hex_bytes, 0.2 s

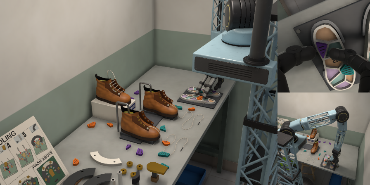R 432 911 1802, -4 100 -3, -78 -5 -62, 22, tips 0 -26 158, 30 113 166, 0 19 160, -30 114 166. Camera 945, -1 45 89, 100 3 0

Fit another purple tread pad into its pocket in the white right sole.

7AF86277B80180479ABC58007CA8008008377D88008447FF8008367D9
